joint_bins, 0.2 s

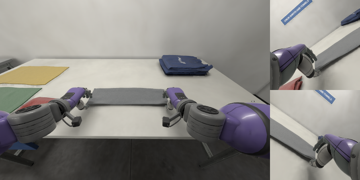R joints 104 60 -86 143 7 -82 87, 510 -152 843, 47 0 -88, 88 0 47, 34, tips 14 22 124, 21 72 125, 4 72 125, -12 72 122. L joints 95 77 -76 142 9 -65 83, 510 229 843, 46 0 -89, -89 0 -46, 34, tips 15 -22 124, 21 -72 125, 4 -72 125, -13 -72 122. Torso joints 278. Base. Head 0 40. Camera 209 0 1169, 76 0 -64, 0 -100 0

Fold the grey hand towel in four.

136 129 135 126 153 129 121 104 129 126 128 128 130 128 128 130 128 128 131 128 138 129 134 126 158 128 113 105 128 129 128 128 126 128 128 127 128 128 126 128 128 128 128 128 128 128
